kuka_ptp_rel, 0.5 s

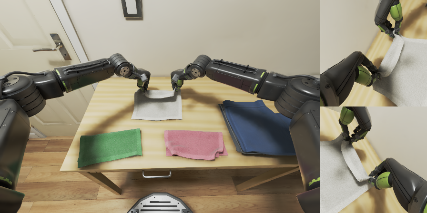R joints 85 29 -95 76 71 -44 23, 633 -82 884, 7 1 -100, 84 54 6, 0, tips 16 37 125, 22 52 126, 2 49 126, -13 47 122, -28 49 109. L joints 86 28 -96 75 75 -44 18, 633 81 886, 6 0 -100, -82 57 -5, 0, tips 16 -32 123, 21 -47 124, 6 -47 126, -13 -47 121, -28 -49 109. Torso joints 381. Base. Head 0 49. Camera 103 0 1346, 66 0 -75, 0 -100 0

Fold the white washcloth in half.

R: PTP_REL {A1 0.14, A2 1.89, A3 -0.10, A4 4.83, A5 -2.22, A6 -1.23, A7 3.73}
L: PTP_REL {A1 0.10, A2 2.17, A3 -0.13, A4 4.55, A5 -1.49, A6 -0.71, A7 2.39}
